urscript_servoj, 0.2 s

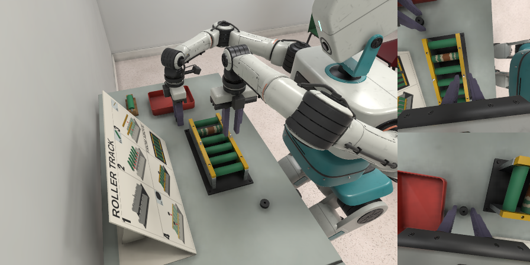R joints 95 52 -88 95 -87 95 -139, 488 -285 815, 0 0 -100, -4 100 0, 42. L joints 122 -1 -99 90 -57 82 -1, 348 -80 902, 0 0 -100, -100 -4 0, 27. Torso joints 204. Base. Camera 588 497 1495, -16 -70 -70, -97 25 -3
servoj([1.6513, 0.9095, -1.5396, 1.6548, -1.5125, 1.6610, -2.4333]) # right
rq_move(171) # right
servoj([2.1359, -0.0145, -1.7226, 1.5773, -0.9955, 1.4316, -0.0255]) # left
rq_move(202) # left
set_torso([0.204])
set_base([0.000, 0.000, 0.0000])

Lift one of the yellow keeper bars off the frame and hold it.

servoj([2.1121, -0.0160, -1.7449, 1.6056, -1.0213, 1.3955, -0.0089]) # left
